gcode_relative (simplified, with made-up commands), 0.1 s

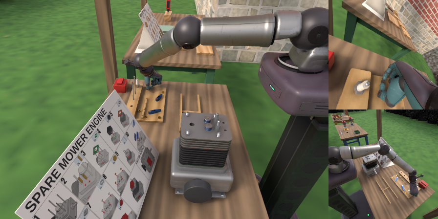R 566 -380 11, 0 1 -100, -39 -92 -1, 3, tips 17 33 106, 18 59 108, 7 44 68, -10 41 60, -21 40 55. Base. Camera 452 657 628, 3 -81 -59, -100 -6 3

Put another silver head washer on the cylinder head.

G91 G1 X-0.3 Y-0.2 Z6.7 A0.0 B0.0 C0.0 S0.0
M100 (middle) 0.0 0.0 -1.5
M100 (ring) 0.2 0.5 -1.2
M100 (little) -0.4 -0.1 -1.0
